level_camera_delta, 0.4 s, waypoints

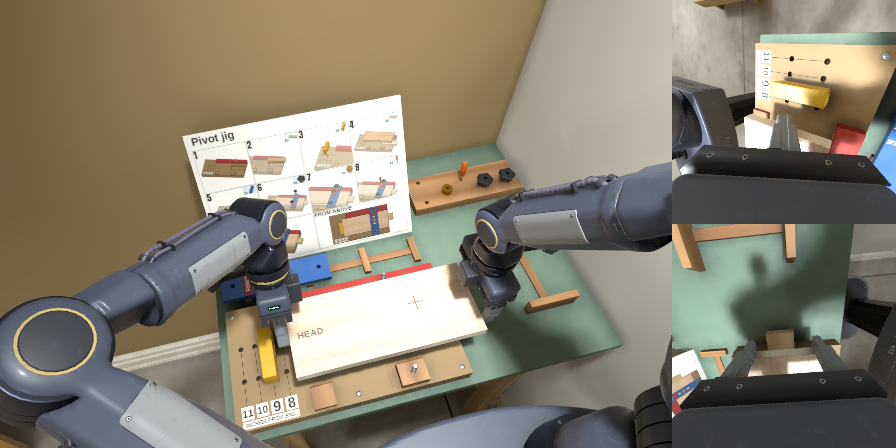R 221 714 340, 3 100 1, 24 0 -97, 81. L -120 709 262, 8 88 -47, -22 47 85, 0. Base. Camera 1673, -3 82 57, 100 4 0

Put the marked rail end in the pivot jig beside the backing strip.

R482526496499500503499 L506528504502500497501 B499500500
